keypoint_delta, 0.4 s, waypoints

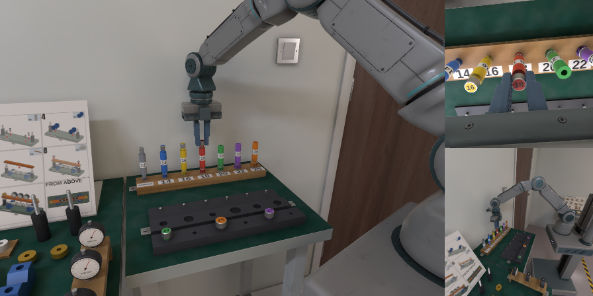R -60 268 769, 0 100 0, 95 0 32, 16. Base. Camera 392, 0 35 94, 100 -1 0

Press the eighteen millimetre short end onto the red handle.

R500504500515501504485501495 B500500500
